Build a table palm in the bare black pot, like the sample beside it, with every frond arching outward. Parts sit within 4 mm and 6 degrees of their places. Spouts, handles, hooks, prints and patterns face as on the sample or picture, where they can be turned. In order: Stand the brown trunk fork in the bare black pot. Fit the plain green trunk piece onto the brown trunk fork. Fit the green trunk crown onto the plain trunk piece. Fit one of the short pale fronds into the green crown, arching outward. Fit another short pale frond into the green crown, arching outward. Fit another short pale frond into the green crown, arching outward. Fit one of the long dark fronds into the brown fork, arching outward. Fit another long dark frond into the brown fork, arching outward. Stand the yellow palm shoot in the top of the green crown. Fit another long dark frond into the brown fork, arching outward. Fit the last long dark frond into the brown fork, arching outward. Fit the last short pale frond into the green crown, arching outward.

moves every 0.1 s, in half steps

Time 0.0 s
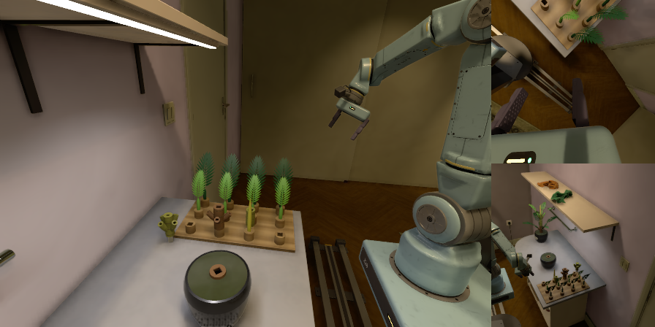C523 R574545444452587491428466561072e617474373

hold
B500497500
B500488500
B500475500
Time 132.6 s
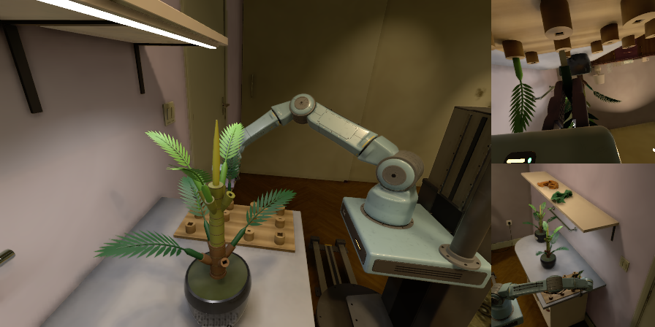C523 R488605444499558419600501499011e559534488

R489456468530548510500e540382448
R490458469530554510500e542384436
R490460469530554510500e539396429
R489458468532554511500
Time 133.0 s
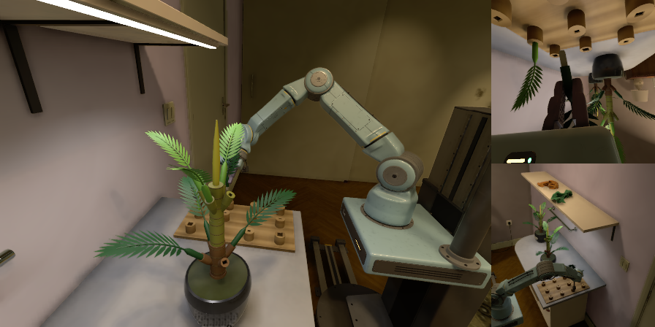C523 R486596437467573440592512463011e568510475

R492456462532554511500
R498452456529552512500
R503458458522542513500
R507464463517534511500
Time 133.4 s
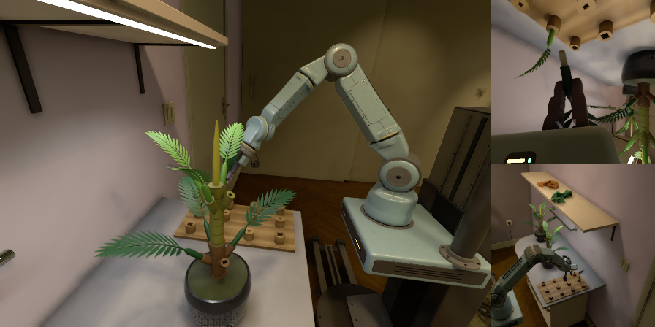C523 R486587429444578472571529436011e575493453

R507468463513528510500
R509464458511528513500
R516458448510530513500
R523454437508530516500e541470407
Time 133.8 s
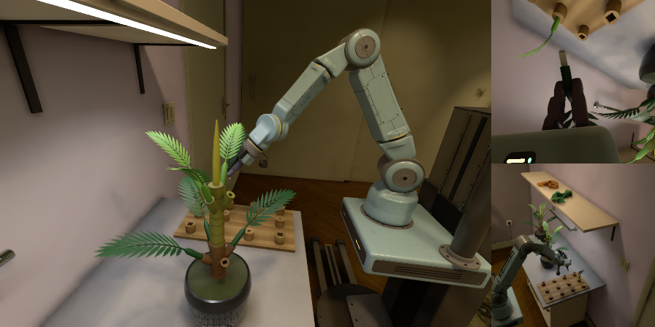C523 R488579420433574492553540425011e581485434

R530450428505528517500e545474429
R537450423503526518500e546478443
R541450417499522520500
R542454415497518520500
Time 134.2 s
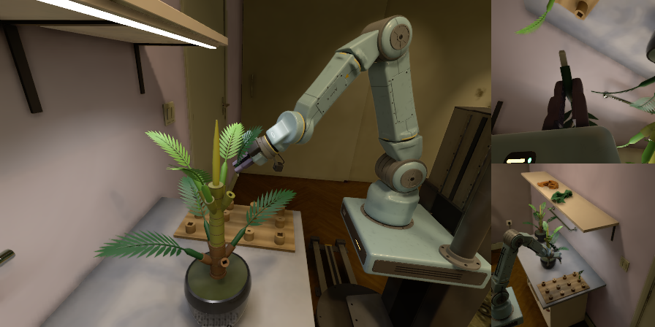C523 R496568404423563508531548418011e591480421

R544456414495514519500
R544454414493512520500
R544454416494512522500
R544456414494512522500
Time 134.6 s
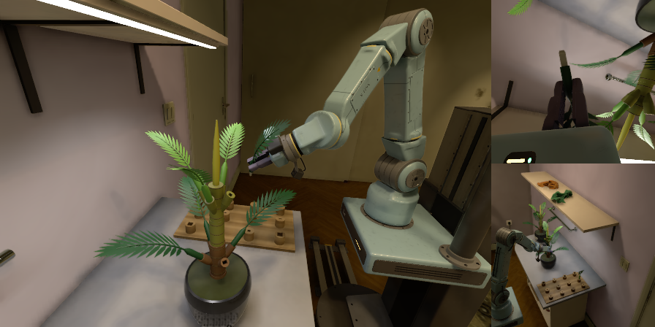C523 R505558385415551513515548413011e599478414

R542460410494512524500
R537466408492514524500
R531478404493520526500
R524490403492524529500
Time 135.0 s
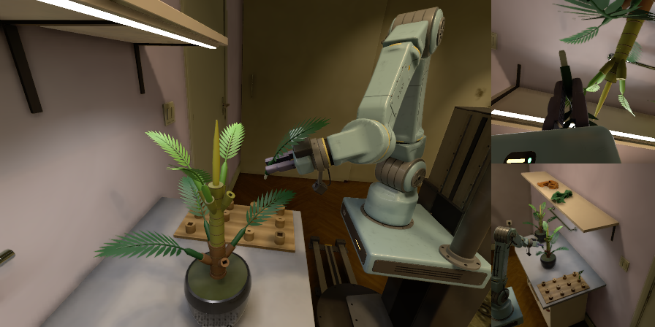C523 R514551366409536521497544410011e598480405

R513508401493528533500
R502524407495530532500
R489544412495532532500
R481556419497532531500
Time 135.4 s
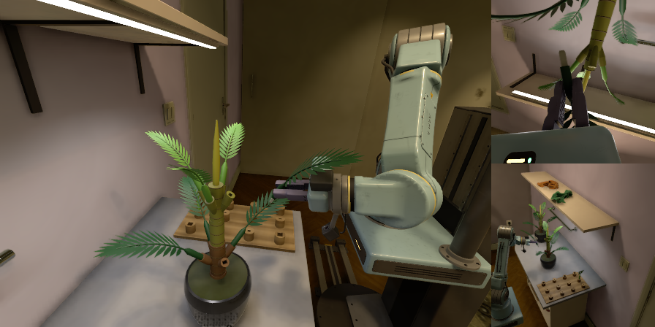C523 R515555345410516540467535412011e587493380

R475566430498532529500
R470572441497532525500
R466574447496530523500
R466574451496528523500e473630414
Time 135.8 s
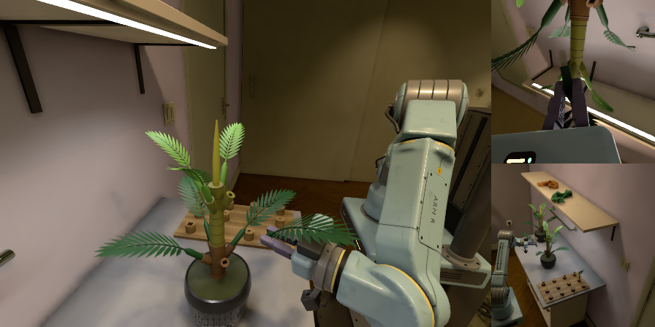C523 R508570332421501561441525423011e581518355

R468566457497526520500
R473558463498522516500
R476550466497518514500
R481540473496514512500
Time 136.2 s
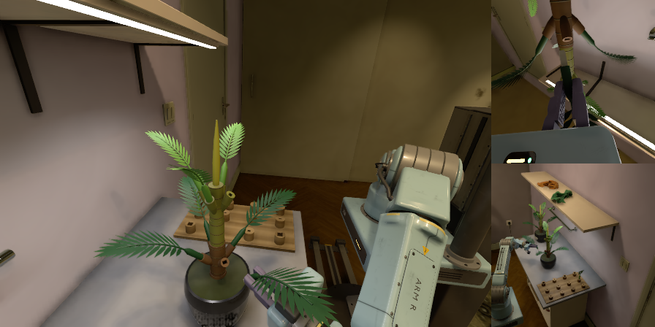C523 R503583323433492574426514434011e577545342

R486530480499512509500
R494514490500506504500
hold
hold
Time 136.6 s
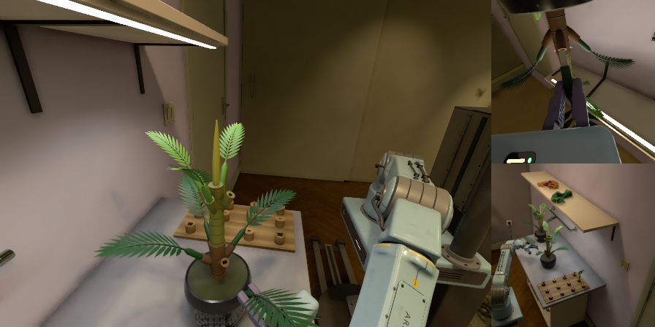C523 R501587320437490577422511438011e576556340

hold
R492490512
R486480525
R480470536
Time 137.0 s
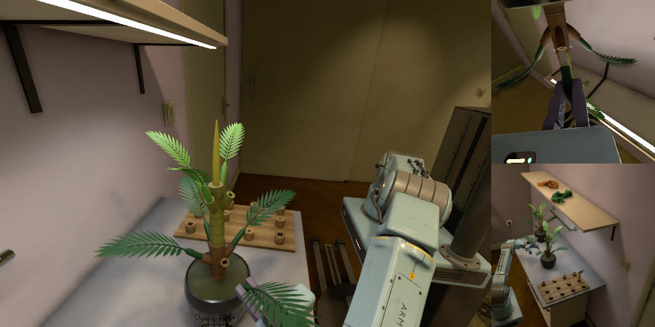C523 R499585323437490577422511438011e575553341

R477466539
R476470537502500499500
R480482531
R485498523
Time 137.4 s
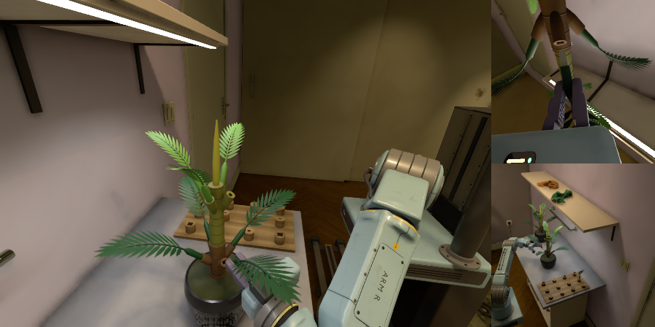C523 R494579331437490577422512438011e572544346

R491508516
R495512510
R497510508
R494510507
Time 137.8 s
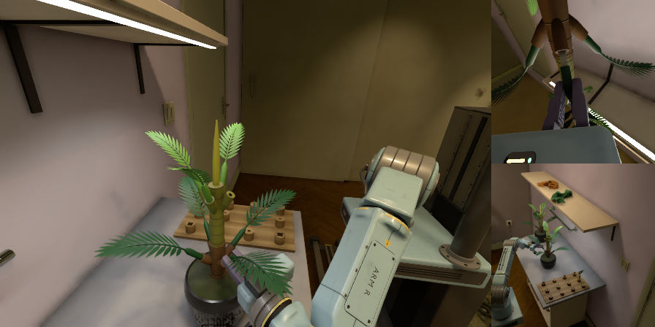C523 R493581333437490577422512438011e571544346

R494510507
R496508506
hold
hold
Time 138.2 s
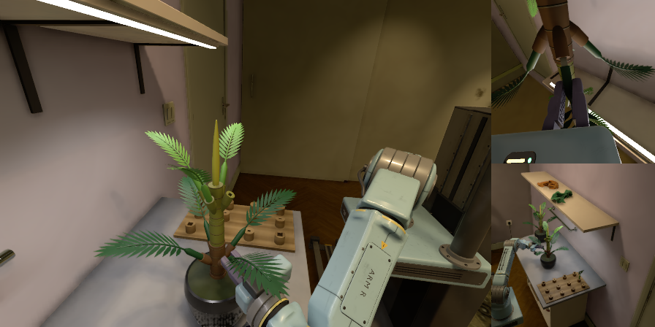C523 R492582334437490577422512438011e571545347

hold
R498506505
R495510509
R492512512
R494512511
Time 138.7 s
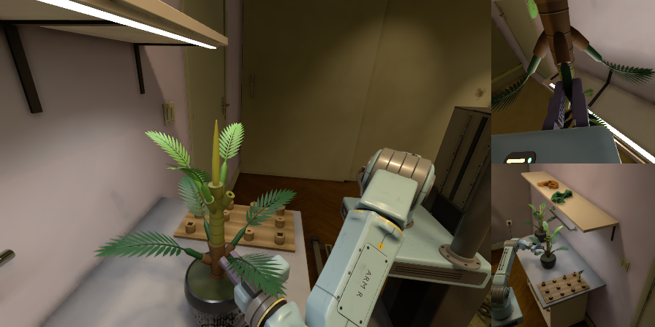C523 R492584335437490577422512438011e570545347

R495508509
hold
hold
R499504503
R498502501501502497500
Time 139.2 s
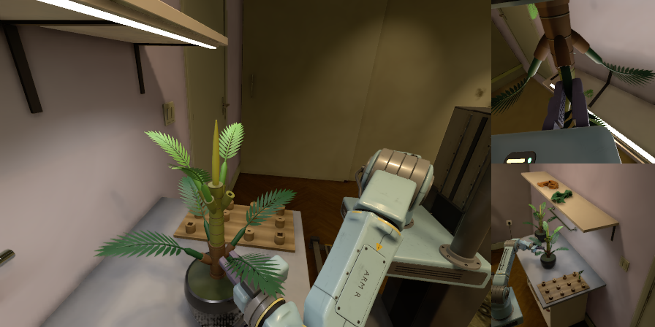C523 R491584336437489577422512438011e570546347

hold
hold
R501502502500500500500
hold
hold
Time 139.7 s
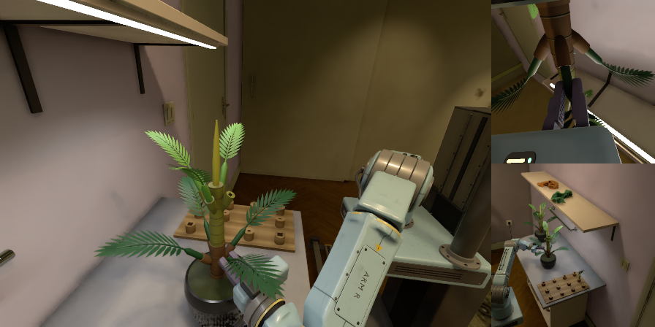C523 R491584336437489577422512438011e570546347

hold
R498502501500500500512
hold
hold
hold
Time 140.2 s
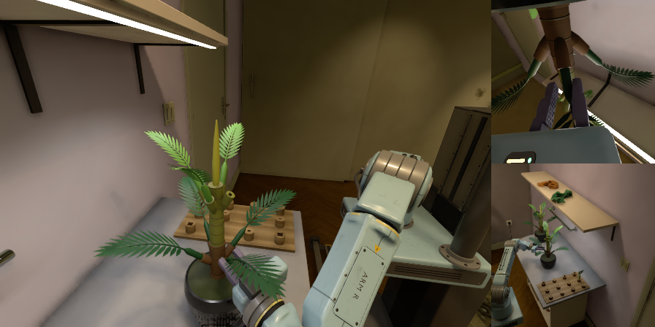C523 R491585336437489577422512438023e570546347

R502500495
R506502487
R514504475
R526504462
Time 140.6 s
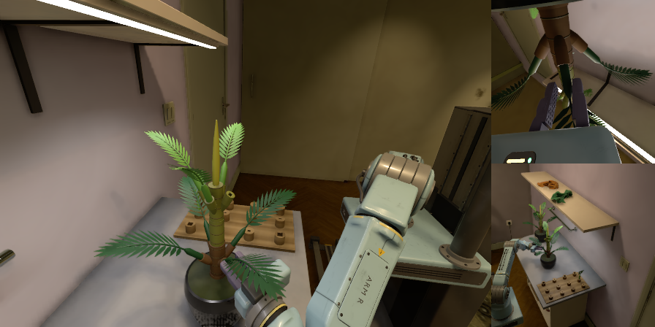C523 R493585333437489577422512438023e571548346

R536504456498490494500
R545500457496472484500e528438506
R553494464493456477500
R553492471490448474500
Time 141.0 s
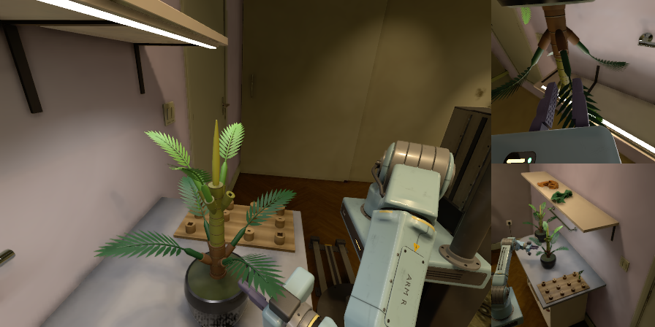C523 R502585324423498564436518425023e576537346

R552492473490446474500
R552494473491446471500
R554494473491444471500
R556492472491444471500e500420571
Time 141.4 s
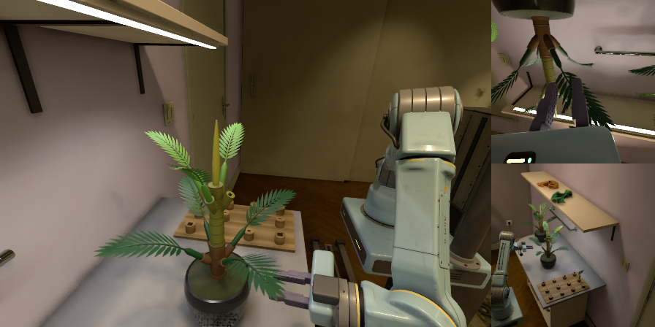C523 R514584318406519528476520405023e580516358

R557492471491444471500
R557492471491444471500
R558492473490444469500
R556490478490446469500
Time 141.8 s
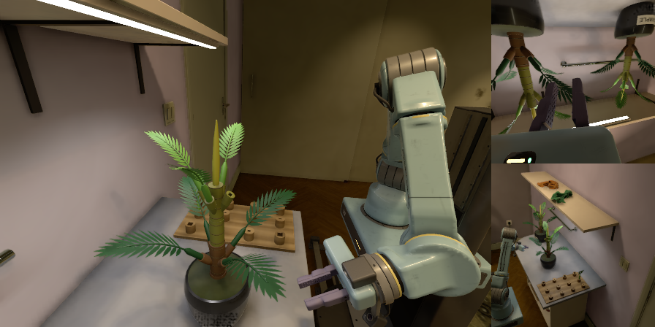C523 R526582312409540486521514403023e580501374

R551482489488446468500
R545474504487448466500
R527464526484456465500e499452612
R506454547485468467500
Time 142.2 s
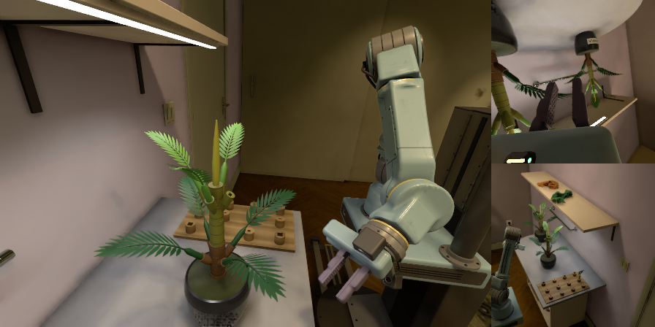C523 R537577313433556452556496417023e580490394

R485448566486480471500e527456603
R468450577489494477500e541462583
R454452585490504480500
R445454586493512483500
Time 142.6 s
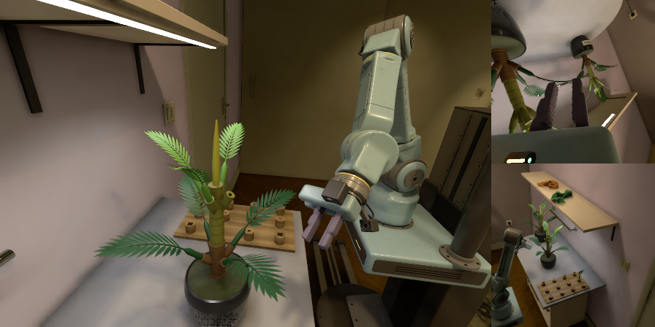C523 R531566329448563442559478423023e588482413

R441454585495516487500
R443454585495518487500
R444458586495518487500
R449464589497516488500
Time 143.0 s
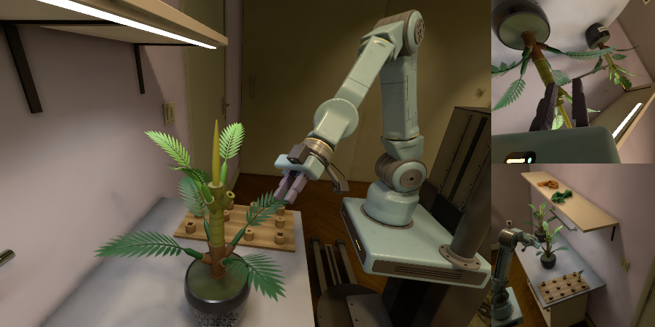C523 R519557347447566446547470417023e597478420

R452472596499514487500
R462484601501510487500
R470496604503508486500
R483512605507506484500
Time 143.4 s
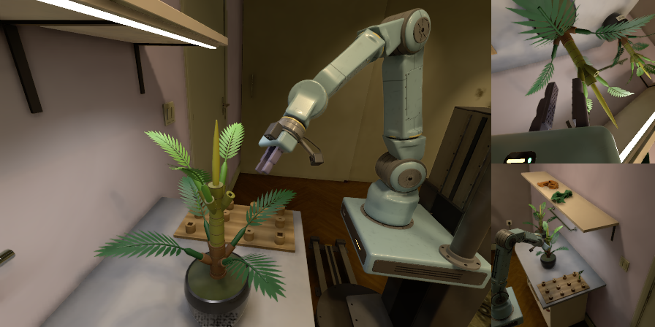C523 R511553369450571451536466413023e601477423

R494526605509502486500
R508542602510496487500
R519554598513492489500
R529562592513490489500
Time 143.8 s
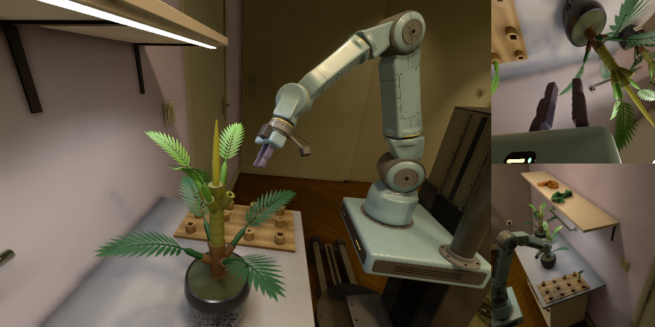C523 R512561391458580456535469411023e601477428

R533566584513488489500
R535570583513488490500
R533572579513486490500
R527572580512482493500
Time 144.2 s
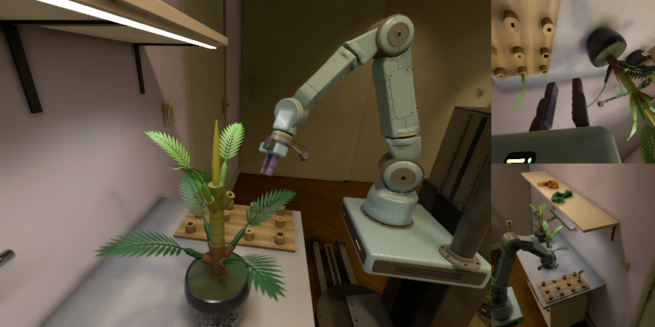C523 R519575409468586460541475412023e597478434

R512574581509480496500
R494572578506474500500e442532555
R475570572502470506500
R450566565496466512500
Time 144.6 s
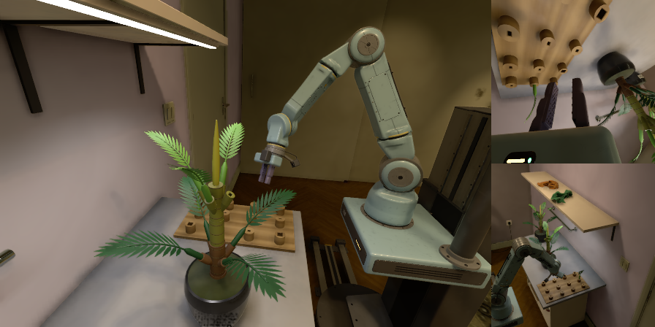C523 R518591425476588459557479421023e585485447

R432556557491464516500
R416546544486462520500
R405536531483462522500
R397528523481464523500
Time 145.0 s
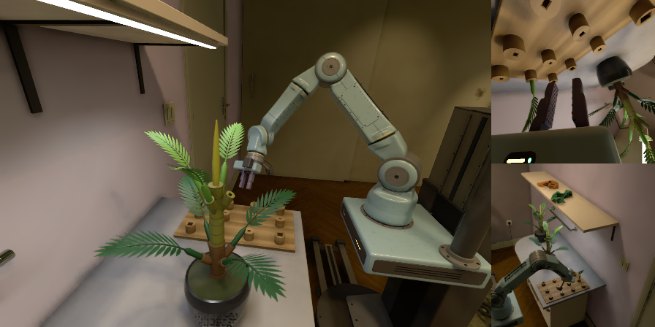C523 R501602435478580444580482442023e570503467

R397522517479466523500
R399518512479466523500
R403516510481468523500
R411516509482470520500
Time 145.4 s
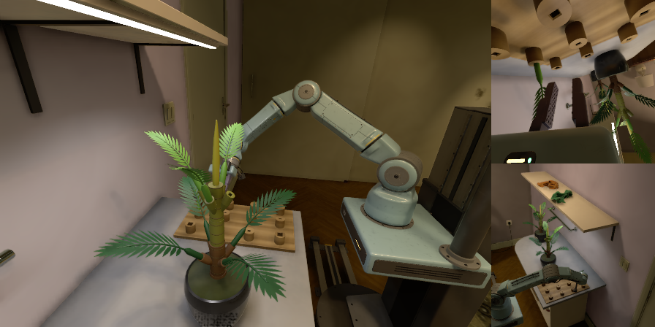C523 R479606438483567428594489467023e556527478

R422514509483474517500
R434510507485478517500
R448510505488484513500
R469506503492490507500
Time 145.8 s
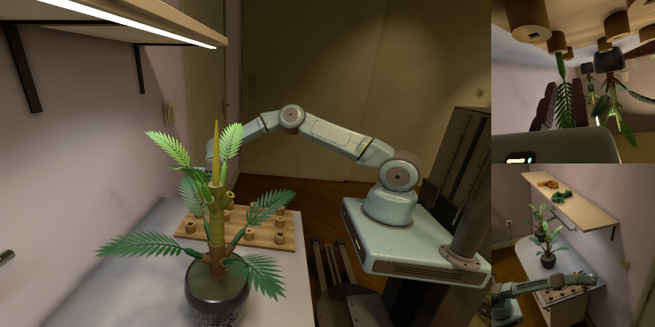C523 R465609440489557419599498485023e546547477

R487502501
hold
R500498500
hold
